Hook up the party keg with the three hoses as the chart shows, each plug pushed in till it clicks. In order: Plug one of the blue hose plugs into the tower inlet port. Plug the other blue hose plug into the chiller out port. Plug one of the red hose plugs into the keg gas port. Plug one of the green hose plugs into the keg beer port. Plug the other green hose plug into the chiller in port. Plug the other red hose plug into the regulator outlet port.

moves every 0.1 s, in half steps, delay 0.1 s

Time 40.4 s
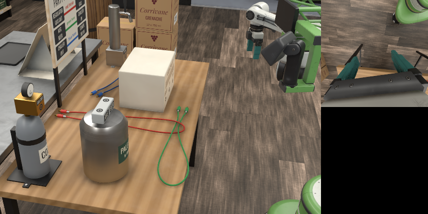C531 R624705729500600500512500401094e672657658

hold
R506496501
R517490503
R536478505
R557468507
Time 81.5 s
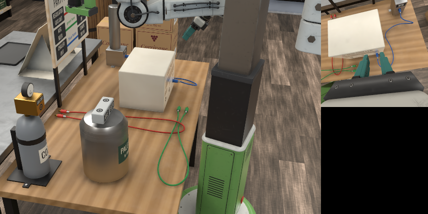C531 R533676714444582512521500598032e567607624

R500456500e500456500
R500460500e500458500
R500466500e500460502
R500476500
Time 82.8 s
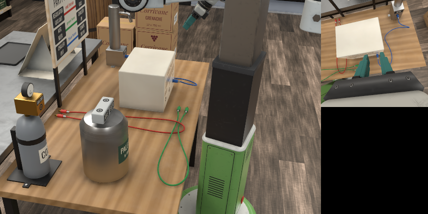C531 R532664714444582511520500598032e568594624

B475494544
B470493555
B466491564
B463490569
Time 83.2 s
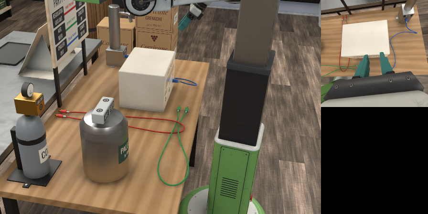C531 R525664709443582504506500600032e571594624

B461490571
B462490570
B464491566
B468492559
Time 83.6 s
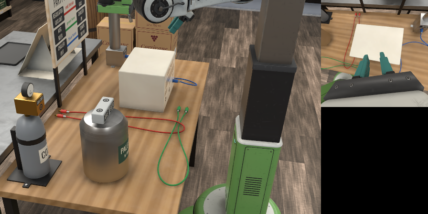C531 R513664697444582491485500599032e577594625

B473493550
B479495538
B487497524
B494499510
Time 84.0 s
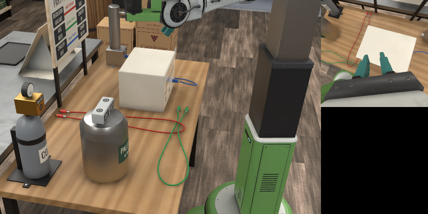C531 R507664688446582483470500595032e581594627

hold
hold
hold
R493494497502496498500 B500500500
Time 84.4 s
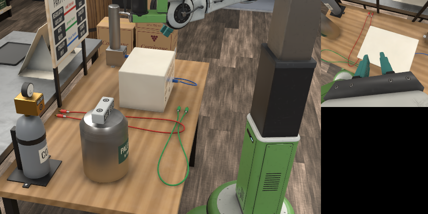C531 R506664687446582482468500595032e581594627

R485484495503490495500
R470472492505480493500
R457462489506472489500
R450464486507468486500
